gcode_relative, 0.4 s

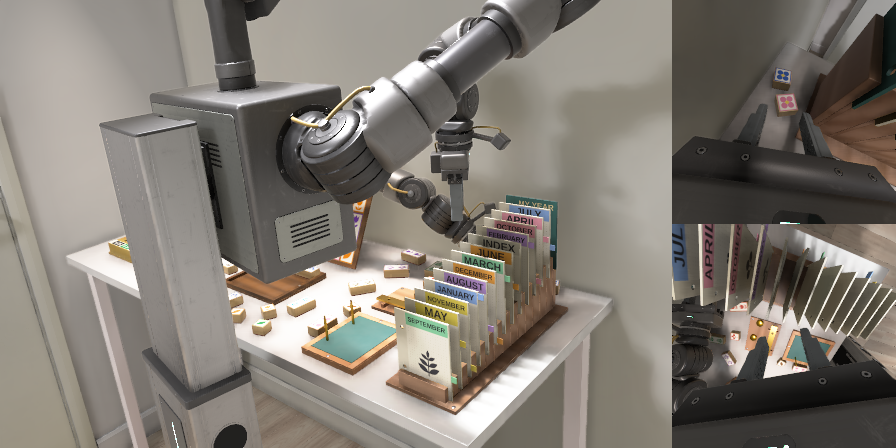R 395 -146 1071, 0 0 -100, -75 -66 0, 45. L 620 -91 844, 34 -71 -62, -90 -44 1, 46. Base. Camera -401 -918 1452, 52 78 -33, 81 -58 -11

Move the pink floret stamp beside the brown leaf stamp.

T2 G91 G1 X5.2 Y-14.5 Z-15.3 A-0.9 B1.4 C-0.3 S46.0
